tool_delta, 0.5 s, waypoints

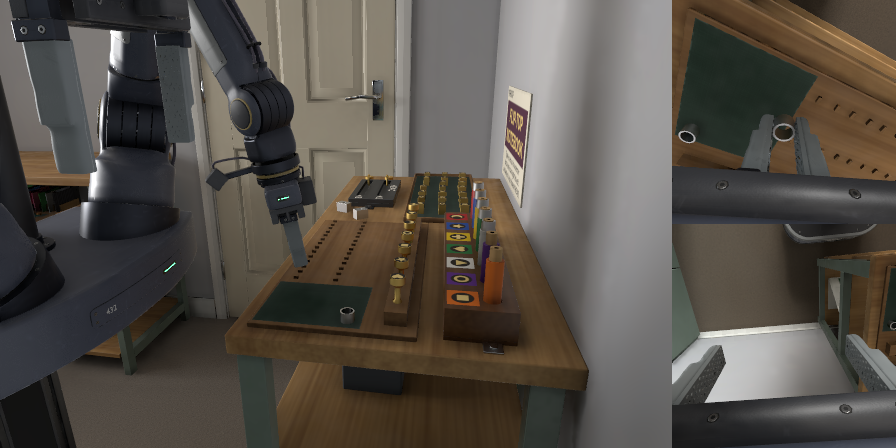R -143 44 338, 0 100 0, 22 0 98, 110. L -65 272 672, 17 98 2, -14 1 99, 18. Base. Camera 1136, -1 32 95, 100 3 0

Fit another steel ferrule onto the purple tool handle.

R499500500500500500500 L321426461510466529492 B500500500
